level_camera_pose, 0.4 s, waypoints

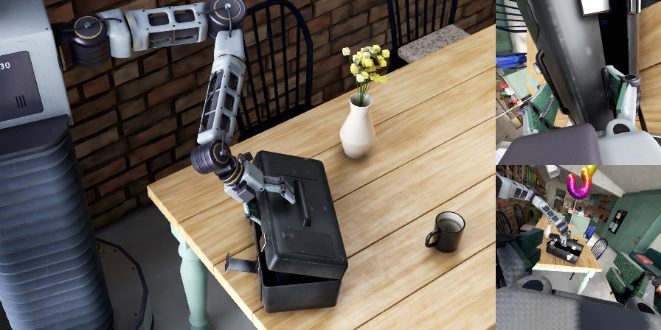R -591 1119 1049, 94 7 33, 34 -3 -94, 112. L 47 1419 1329, 67 74 -1, -74 67 -8, 92. Camera 1621, -1 69 72, 100 2 0
R352780512594507533534497406112 L512855582567574499426567492092

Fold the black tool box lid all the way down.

L506864582570572500428569492092
